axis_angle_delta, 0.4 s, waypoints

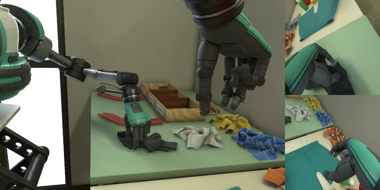R 503 -380 278, -1 1 -100, 89 45 0, 49, tips 15 15 125, 23 79 126, 6 79 126, -10 40 66, -22 39 59. L 444 8 18, -2 6 -100, -25 97 6, 18, tips 15 -24 124, 15 -70 125, 6 -43 74, -10 -40 66, -21 -39 60. Base. Camera 312 -685 377, 22 94 -26, 98 -21 4

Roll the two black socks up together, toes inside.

right thumb: 0.0 0.0 0.0; middle: 0.0 0.0 0.0; ring: 0.0 0.0 0.0; little: 0.0 -0.1 -0.1
left position: 0.0 0.1 -0.2; gripper: 1.8; thumb: 0.0 0.0 0.0; index: 0.0 0.0 0.0; middle: 0.0 0.0 -0.1; ring: 0.0 0.0 0.0; little: 0.1 0.0 0.0
base: 0.0 0.0 0.0
